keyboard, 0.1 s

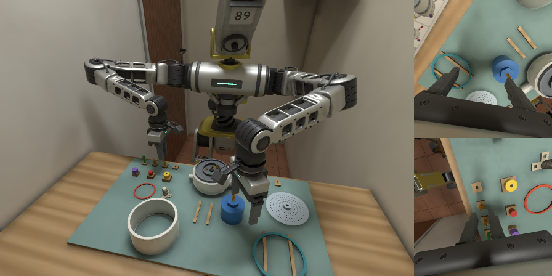R -172 507 683, 0 100 -1, -20 -1 -98, 22. L 100 441 380, 0 100 0, -31 0 95, 92. Base. Camera 583, 0 53 85, 100 -1 0

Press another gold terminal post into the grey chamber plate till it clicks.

R> a1
